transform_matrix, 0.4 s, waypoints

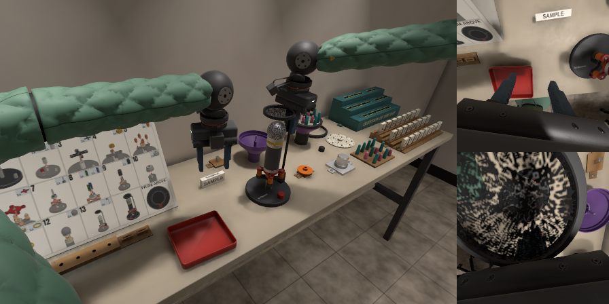R 727 -144 219, -1 2 -100, 95 32 0, 8. L 672 111 170, 0 0 -100, -8 -100 0, 59. Camera 104 273 587, 80 -28 -54, -31 -95 4
right matrix: -0.321 0.947 -0.005 0.727 0.947 0.321 0.016 -0.144 0.017 0.000 -1.000 0.219; gripper: 0.008
left matrix: 0.997 -0.080 0.000 0.672 -0.080 -0.997 0.001 0.111 0.000 0.000 -1.000 0.170; gripper: 0.059

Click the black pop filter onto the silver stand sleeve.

right matrix: -0.322 0.947 -0.003 0.727 0.947 0.322 0.011 -0.143 0.012 0.001 -1.000 0.227
left matrix: 0.997 -0.081 0.000 0.672 -0.081 -0.997 -0.001 0.110 0.000 0.001 -1.000 0.171
